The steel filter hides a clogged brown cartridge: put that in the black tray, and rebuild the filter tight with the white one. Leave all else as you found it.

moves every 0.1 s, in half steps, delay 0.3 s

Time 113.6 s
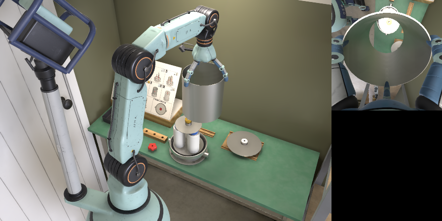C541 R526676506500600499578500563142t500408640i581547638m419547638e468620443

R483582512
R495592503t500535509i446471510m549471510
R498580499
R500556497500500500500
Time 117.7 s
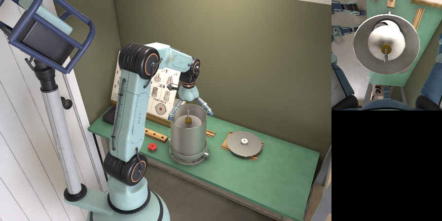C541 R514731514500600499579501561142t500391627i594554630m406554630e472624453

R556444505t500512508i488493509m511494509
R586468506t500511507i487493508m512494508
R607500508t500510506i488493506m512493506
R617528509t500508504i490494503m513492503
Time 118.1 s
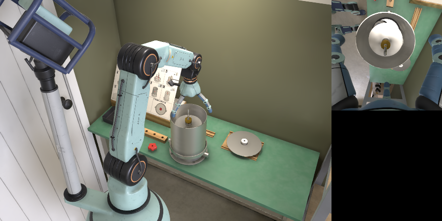C541 R517724514500600500579500561142t500404638i583548638m418547639e471624451

R616546508t500507502i490494501m510494501
R609558507t500506500i489494500m509495499
R601566506t500507500i490494500m509495500
R599576506t500510500i490494500m509495500
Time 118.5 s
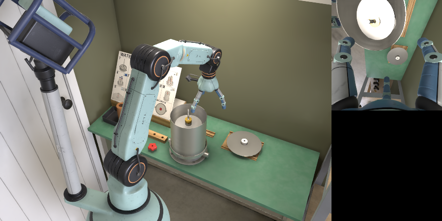C541 R535721515499600499579501561142t500416646i570541646m430540647e482629457

R593580507t500510500i490494500m510494500
R587586505503502497500t500509500i490494500m509495500
R581592505t500508500i490494500m510495500
R574600504t500508500i490494500m510494500
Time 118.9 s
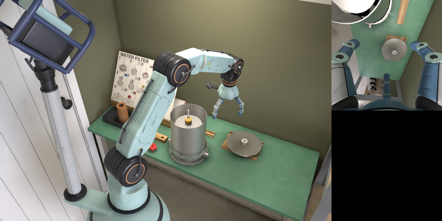C541 R561735516499600499579502561118t500428647i555532647m444532647e499643465

R564604504t500509500i490494500m510494500
R549602504t500509500i491495500m510494500
R536596504t500510500i496498500m504497500
R519574503t500509500i496498500m504498500
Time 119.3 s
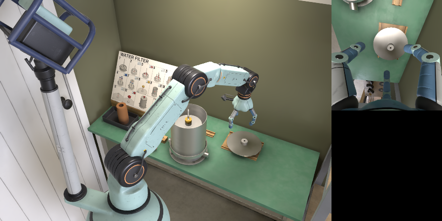C541 R577752517499600500579501561095t500438647i545526647m455526647e514661471

R507550501t500511500
R502524501t500503499i494497499m506497499
R499508502t500514497i481489494m520488494
R499502502t500505499i495497499m505497499
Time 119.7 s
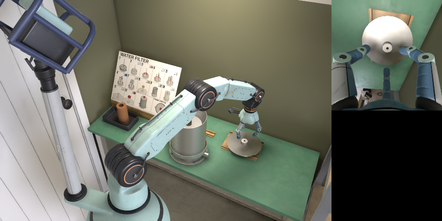C541 R587773517499600500579501561073t500450647i536521647m464521647e522677473

Rt500502500i506503501m495503501
hold
Rm493504501
R500506500
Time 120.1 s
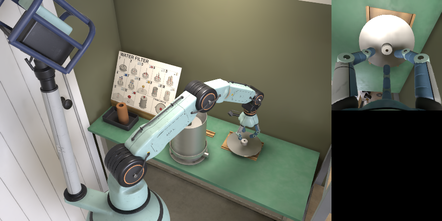C541 R588778517500600500579500561044t500464645i523513644m477513644e523679474

R500520500
R500534500
R500544500
R500542500
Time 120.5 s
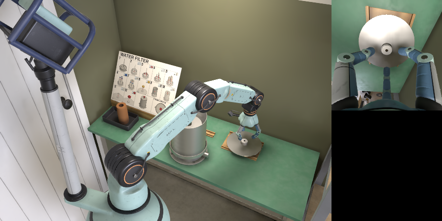C541 R588778517500600500579500561061t500461646i533519646m467519646e523679474

R500538500
R500526500
hold
R500502500
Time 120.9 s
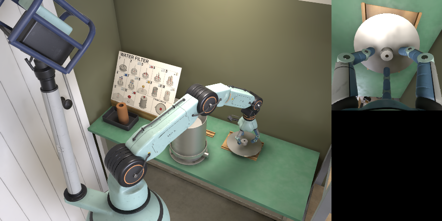C541 R588787517500600500579500561062t500461646i534519646m466519646e524684475

hold
hold
Rt500510500i491495500m509495500
Rt500511500i490494500m510494500
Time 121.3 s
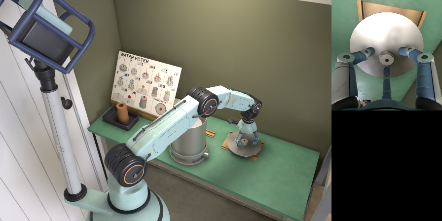C541 R588790517500600500579500561062t500461646i534519646m466519646e525686475

Rt500511500i490494500m510494500
Rt500511500i490494500m510494500
Rt500511500i490494500m510494500
Rt500506500i495497500m505497500
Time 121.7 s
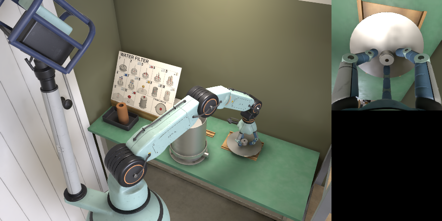C541 R588790517500600500579500561044t500470646i526515646m474515647e524686475

Rt500507496i489494494m512493494
Rt500517490i476486484m524486484
Rt500525485i468481476m532481475
Ri469482478m531482477
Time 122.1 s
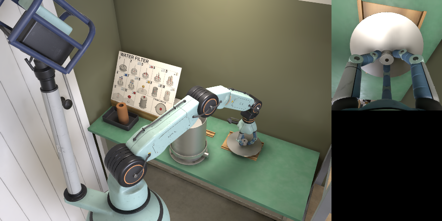C541 R588790517500600500579500561031t500477647i521512648m479512648e524686475

R500488500m530482478
R500470500i470482479
R500444500
R497416500
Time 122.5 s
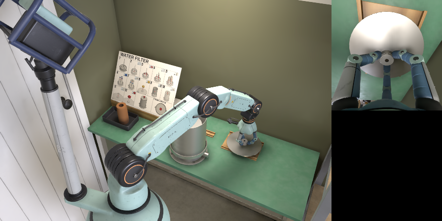C541 R588790517500600500579500561028t500479645i519511646m481511646e525686475

R493400499
R487394500
R480394499
R472394500
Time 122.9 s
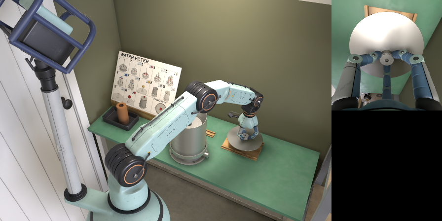C541 R588777518500600500579500561028t500478645i519511646m482511646e523680474

R463394498
R456400497
R447404495
R439408496
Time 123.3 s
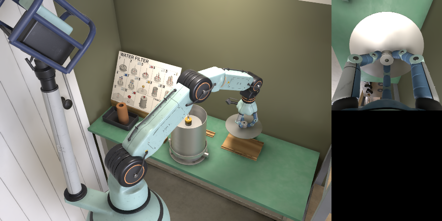C541 R582755517500600500579499561028t500478645i519511646m482511646e516665471

R431414495
R424420494
R419428495499498502500m529481479
R411436494
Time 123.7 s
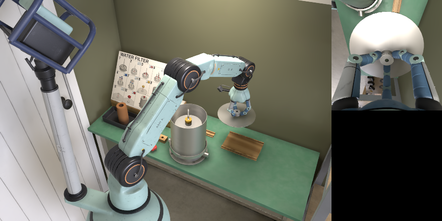C541 R572738517500600501579499561028t500478645i519511646m482511646e506649467

R407444493
R401450494
R399460494
R399470494
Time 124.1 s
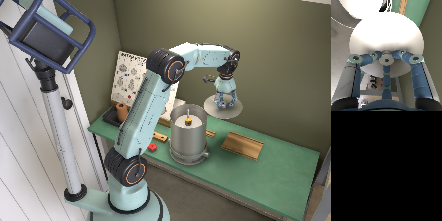C541 R552722516500600500579500561028t500478645i519511646m481511646e492636461

R397482493
R400494492
R417508494
R446520497
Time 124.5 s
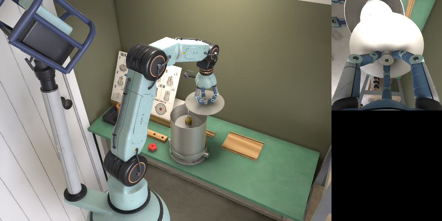C541 R533715515501600500579500561028t500478645i519511646m481511646e477626454

R474520500
Rt500524487i471481479
R498498499
hold
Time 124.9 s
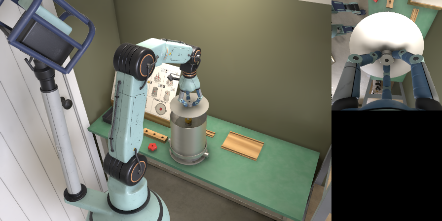C541 R515718513500600500579500561028t500478645i519511646m481511646e469622448

hold
hold
R500504500
R500512500m528480479
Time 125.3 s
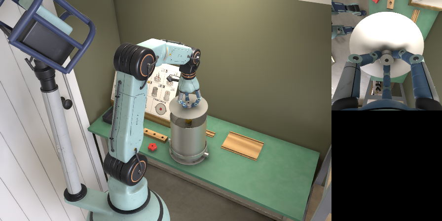C541 R514719513500600500579500561028t500478645i519511646m481511646e469622448

R500516500
R500516500
R500518500
R498520499
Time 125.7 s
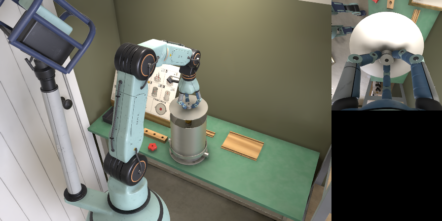C541 R515721513500600500579500561028t500478645i519511646m481511646e469622449

R498520499
R500516500
R501516498
R500518497
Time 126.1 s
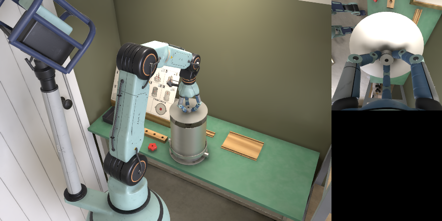C541 R514726513500600500579500561028t500478645i519511646m481511646e470623451

R498520499
R500518500
R500508500
hold
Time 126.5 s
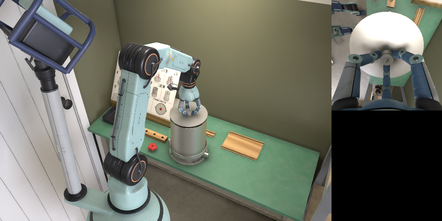C541 R515732513500600500579500561028t500478645i519511646m481511646e472624453

R498498499
hold
R500500500t500519490i478485485m522484485
Rt500507497i492494496m508494496
Rt500499500i501501500m499501500
R498498499t500497500i503502500m498502500
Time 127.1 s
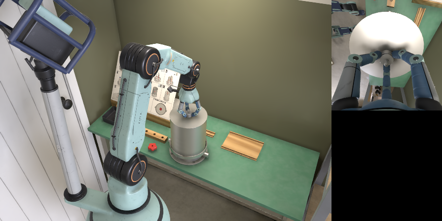C541 R515734513500600500579500561028t500478645i519511646m481511646e472625454

R498494499t500496500i504502500m496502500
R500478500t500482500i515509500m484509500
R499458502t500484501i515509501m484509500
R486436501500498500500i511507500m489507500
R467424502500494500500
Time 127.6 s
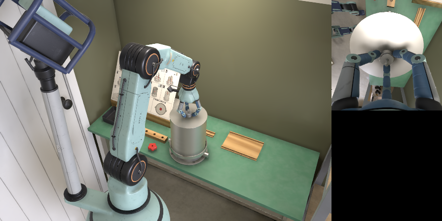C541 R514733513500600500579500561035t500474646i522513646m478513646e472625453

R435428506500484500500
R404444509500472500500t500499500
R387480511499460502500
R386516509499452502500
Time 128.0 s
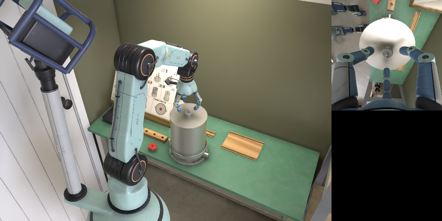C541 R511721514500600500578500563067t500459647i536521646m464521646e468622448

R399554510499444502500
R414582507499438502500
R431604505499436502500
R448612503500436503500
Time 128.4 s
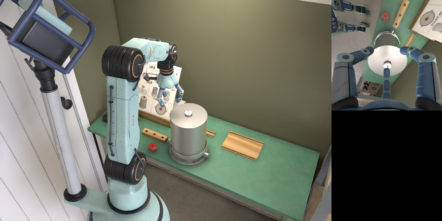C541 R489715516501600500557500582068t500458647i536521646m464521646e461619441

R460620501500436503500
R472622500502440501500
R479624501502446501500
R484622500502456501500
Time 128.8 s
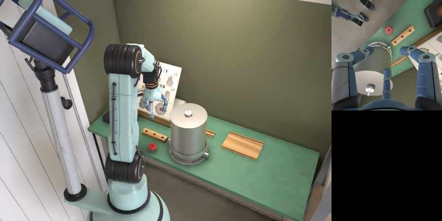C541 R473736517501600499514501599068t500458647i536521646m464521646e460622450

R491616498502468501500
R497604497502478501500
R498578499503488500500
R498552499501494498500
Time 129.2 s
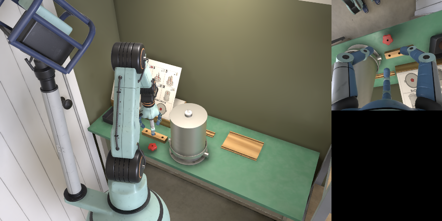C541 R468763518500600499473501596068t500458647i536521646m464521646e462630468

R498524499
R500508500
hold
hold
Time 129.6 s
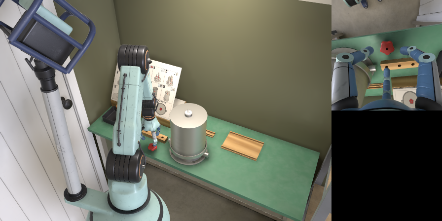C541 R467780518500600500463501593068t500458647i536521646m464521646e463640481

R500512500
R500528500
R500542500
R498546499
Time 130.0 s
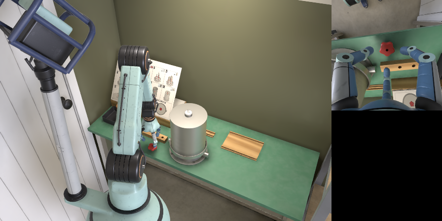C541 R467782518500600500462500593068t500458647i536521646m464521646e463640481

R500540497
R500530500502498501500
R500516500
hold
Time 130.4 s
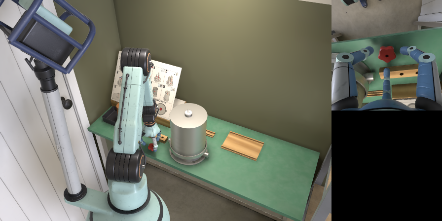C541 R467789518500600499463501593068t500458647i536521646m464521646e464646487

hold
R500500500
hold
Rt500512500i490494500m510494500
hold
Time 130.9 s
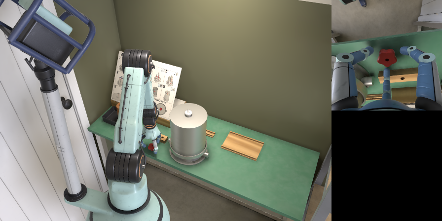C541 R467794518500600500462500592068t500458647i536521646m464521646e465649490

Rt500512500i490494500m510494500
Rt500512500i490494500m510494500
Rt500512500i490494500m510494500
Rt500504498i495497498m505497498
Rt500512494i485491492m515491492
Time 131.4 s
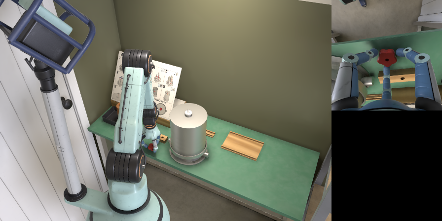C541 R467794518500600500462500592049t500468647i528517646m472517647e465649490

Rt500520490i475485486m525485486
R500490500t500522489i474484485m527485485
R500470500
R500446500500498500500
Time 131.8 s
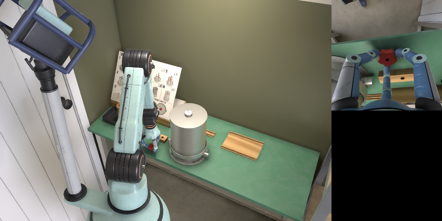C541 R467793518500600500462500592043t500472648i526516647m475515648e465649490

R500426500500496500500t500520491
R503408500500488500500
R506398499500480500500
R509394502498472499500
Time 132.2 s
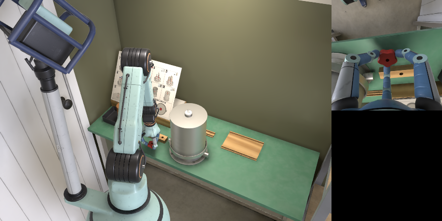C541 R467787518500600500461500592040t500473646i525515646m476515646e464644485

R512396502497462500500
R514394501499456502500
R517396501500452500500
R524394502498448499500
